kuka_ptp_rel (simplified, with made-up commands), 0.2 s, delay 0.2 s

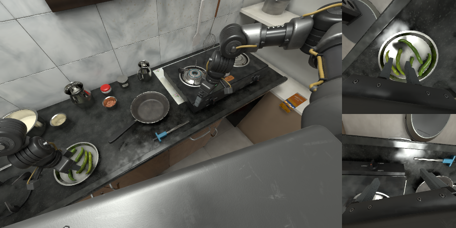R joints 96 48 -110 113 -68 -2 123, 475 -302 156, 4 10 -99, -52 85 7, 110. L joints 76 58 -105 127 -72 -22 116, 352 353 66, 0 0 -100, 65 76 0, 33. Torso joints 820. Base. Head -17 58. Camera 116 -20 681, 51 -16 -85, -29 -96 0

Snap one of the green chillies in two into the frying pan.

R: PTP_REL {A1 -0.30, A2 -0.93, A3 -0.55, A4 -2.52, A5 2.55, A6 2.32, A7 -11.91}
L: PTP_REL {A1 -0.53, A2 -0.04, A3 -0.10, A4 -0.37, A5 0.47, A6 -0.46, A7 -0.45}
L: GRIP(23.4)
SET_torso({t1 3.7})
